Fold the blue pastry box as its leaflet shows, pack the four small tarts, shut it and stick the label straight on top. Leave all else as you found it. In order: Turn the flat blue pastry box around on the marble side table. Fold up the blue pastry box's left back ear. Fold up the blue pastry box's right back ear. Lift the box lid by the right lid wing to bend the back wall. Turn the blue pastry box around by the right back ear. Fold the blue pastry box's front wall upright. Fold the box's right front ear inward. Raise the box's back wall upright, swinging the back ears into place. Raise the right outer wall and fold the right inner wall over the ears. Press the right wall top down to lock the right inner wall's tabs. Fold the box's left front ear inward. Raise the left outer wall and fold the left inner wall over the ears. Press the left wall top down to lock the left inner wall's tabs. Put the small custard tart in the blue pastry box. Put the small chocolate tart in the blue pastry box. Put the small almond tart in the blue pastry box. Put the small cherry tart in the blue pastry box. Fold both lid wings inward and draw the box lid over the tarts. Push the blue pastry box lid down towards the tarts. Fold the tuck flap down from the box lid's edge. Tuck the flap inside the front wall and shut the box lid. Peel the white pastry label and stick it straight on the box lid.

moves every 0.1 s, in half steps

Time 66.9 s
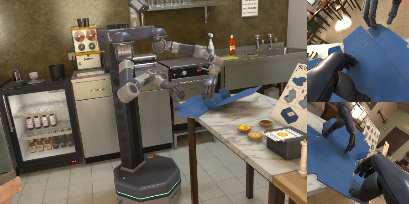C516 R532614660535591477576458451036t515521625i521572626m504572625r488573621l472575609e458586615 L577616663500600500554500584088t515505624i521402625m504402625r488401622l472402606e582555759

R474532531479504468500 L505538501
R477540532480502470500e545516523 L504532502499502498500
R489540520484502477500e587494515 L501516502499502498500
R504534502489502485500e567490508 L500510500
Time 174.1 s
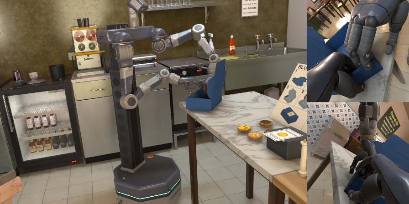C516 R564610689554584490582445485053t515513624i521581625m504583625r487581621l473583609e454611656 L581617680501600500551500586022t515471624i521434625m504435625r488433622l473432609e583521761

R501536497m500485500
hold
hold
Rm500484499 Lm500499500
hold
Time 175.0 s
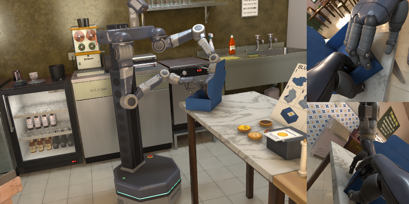C516 R564611688554584489582445485053t515513624i521581625m504582625r487581621l473583609e454611656 L581617680501600500551500586022t515472624i521434625m504434625r488433622l473432609e583521761

hold
hold
R501528497m500482499
R501522497
R501516497
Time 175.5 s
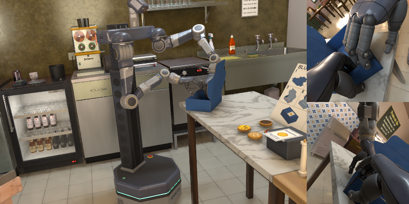C516 R564610688553584489583446485052t515513624i521581625m504580626r487581621l473583609e455611657 L581618680501600500551500586022t515472624i521434625m504434625r488433622l473432609e583521761

R500512500
R500508500m501485498
R497502499m501487498
R496484500
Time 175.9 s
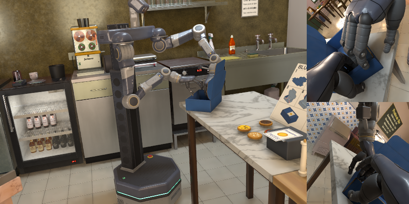C516 R565609688551586490584448484049t515513624i521581625m504575626r487581621l473583609e457611656 L582618680501600500551500586022t515472624i521434625m504434625r488433622l473432609e583521761

R492466498m501489497
R480454486501498502500m500502499
R467458470m500509501e480500497
R457466460m499511502e461500499
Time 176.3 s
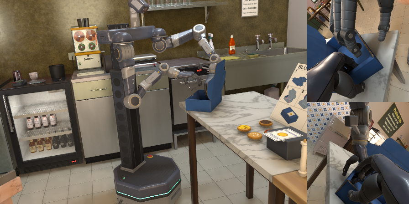C516 R561601685549587491585450485047t515514624i521581625m505570624r487581621l473583609e458610653 L582618680501600500551500586022t515472624i521434625m504434625r488433622l473432609e583521762

R453472458m499510501e463492468
R453478453500498500500t500497500i500503500m500509500r500503500l500503500e472478431
R458484439496490505500t500496500m500507500e468460399
R464490429492478509500t500496500i500503500m500505500r500503500l500503500
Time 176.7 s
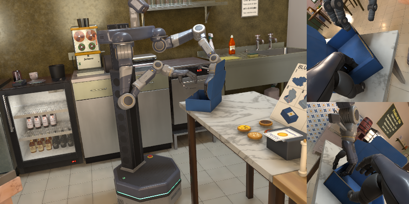C516 R552596674549587492586451488056t515512624i521583625m504582625r487583621l473586609e450605640 L582618680501600500551500586022t515472624i521434625m504434625r488433622l473432609e583521762

R475500424489466513500t500493500i500507500m500507500r500507500l500505499 L497500499
R484506424487460517500t500494500m500506500r500506500
R483502427487458517500
R481498430487458514500l500501500e454368411
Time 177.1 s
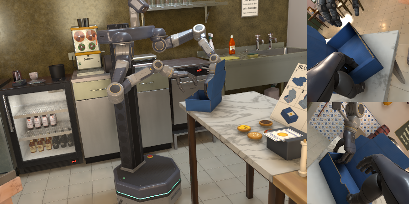C516 R547596657540591495590461519069t515505624i521589625m504589625r487590621l473591608e440582613 L581618680501600500551500586022t515472624i521434625m504434625r488433622l473432609e583521762

R481498435487460514500l500501500e462372434
R481500439487462514500e476368447
R483500438487464514500e488398467
R483498434488464516500e495448487
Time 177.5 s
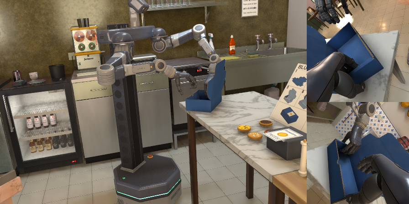C516 R543596642532595496584474548070t515504624i521589625m504589625r487590621l472592608e434555601 L581618680501600500551500586022t515472624i521434625m504434625r488433622l473432609e583521762

R480498433488458516500e503480494
R478500430486454515500e515490494
R477500428486452515500e529488490
R479498427485452518500
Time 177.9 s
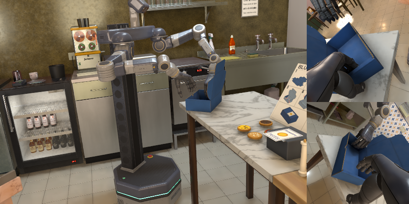C516 R538596625522597495566489575070t515504624i521589625m504589625r487590621l472592608e436552600 L581618680501600500551500586022t515472624i521434625m504434625r488433622l473432609e583521762

R481498430484454516500
R487498457490470510500
Lt500502500i500498500m500499500r500499500l500498500
R497500502498498501500 L497496502500498500500
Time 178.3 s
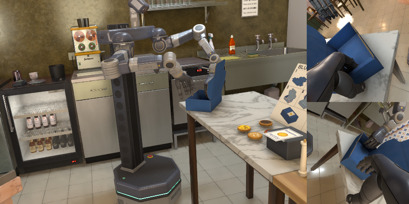C516 R536596615515599492548499588070t515504624i521589625m504589625r487590621l472592608e442549598 L582618680501600500551500586023t515472624i521434625m504434625r488433622l473432609e583521762

L497494499500496500500t500503500i500497500m500497500r500498500l500497500
R498500501 L496494498500496500500
L495492496500496500500r500498500
L496476498
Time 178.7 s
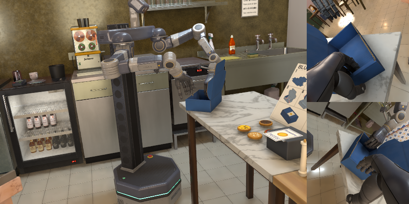C516 R535596615515598492547500588070t515504624i521589625m504589625r487590621l472592608e442549598 L581616679501600500548500588029t515475624i521431625m504431625r488431622l473429609e582520761

L497458502
L498466504
Le504516516
L498498501e509536525
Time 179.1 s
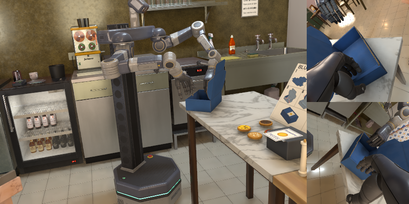C516 R535596615515598492548500588070t515504624i521589625m504589625r487590621l472592608e442549598 L580610679501600500548499588029t515475624i521431625m504431625r488430622l473429609e582517764

Lt500502500i500499500m500499500r500499500l500498500e507534521
L501478502e503520521
L498442501e496490521
L497442502e494482517
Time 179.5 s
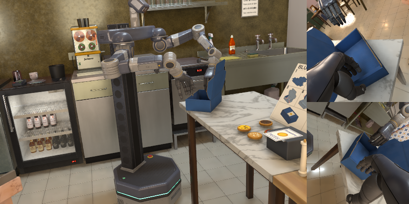C516 R536596615515598492548500588070t515504624i521589625m504589625r487590621l472592608e442549598 L581604679501600500548500588031t514477624i521430625m504430625r487429622l473427609e582520769

L497472502i500499500e499500510
Le504524511
L501492522496498498500t501509500i500491500m500491500r500491500l500491500
L503478563494498490500t501516500i500484500m500483500r500484500l500486501e484498573
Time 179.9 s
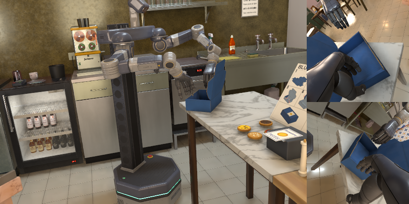C516 R535596615515598492548500588070t515504624i521589625m504589625r487590621l472592608e442549598 L581600681501600499547500588036t515479624i521427625m504428625r487427622l473424609e581521773

L504474597490500483500t500507500i500493500m500493500r500493500l500494500e470514616
L505482617488500479500t500510500i500491500m500491500r500491499l500492499e452526638
L504490597490500483500t500508500i500493500m500493500r500493499l500495499e452516606
L503496546t500507500r500493500e475500544
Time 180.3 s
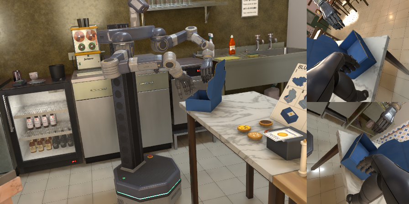C516 R535596616515598492548500588070t515504624i521589625m504589625r487590621l472592608e442549598 L583596702516598491547500588064t515493624i521413626m504413625r487413621l473411609e572523800

Lr500497500e498502504
hold
hold
hold
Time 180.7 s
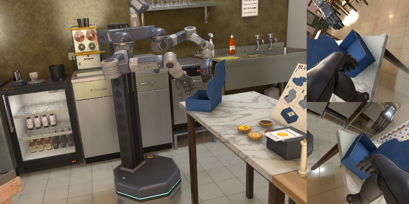C516 R536596615515598492548500588070t515504624i521589625m504589625r487590621l472592608e442549598 L583596703516598492547500588070t515496624i521411626m504410625r487410621l473410609e571523800

L493496499496500500500
L491492492490500503500e499506503
L490486483484498504500e497506506
L489480476478496506500e495516512
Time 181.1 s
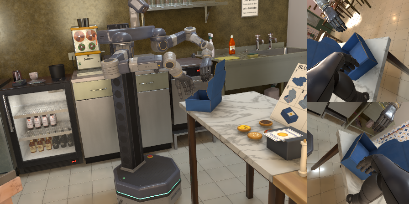C516 R535596615515598492548500588070t515504624i521589625m504589625r487590621l472592608e442549598 L582595700514598485547507588070t515496624i521411626m504410625r487410621l473410609e571524801

L487472473471496505500e492524518
L489464469466492505500e490528522
L493454467462488506500e489532520
L500444468457484506500e484536525
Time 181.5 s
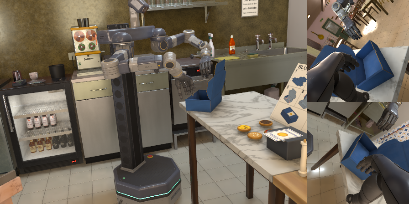C516 R535596615515598492548500588070t515504624i521589625m504589625r487590621l472592608e442549598 L580587692511592462540531586070t515496624i521411626m504410625r487410621l473410609e568530806

L510436473453480506500e478540531
L523430480453472506500e475548533
L534428492455466505500e470550533
L545430507456460504500e467552528
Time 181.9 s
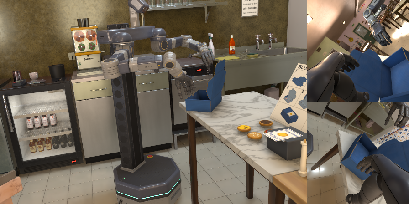C516 R535596615515598492548500588070t515504624i521589625m504589625r487590621l472592608e442549598 L585571687519574435522561576070t515496624i521411626m504410625r487410621l473410609e563539813

L556436521462454506500e462554531
L563446538466450510500e457560529
L563460554474448515500
L558478566482448517500e449558524
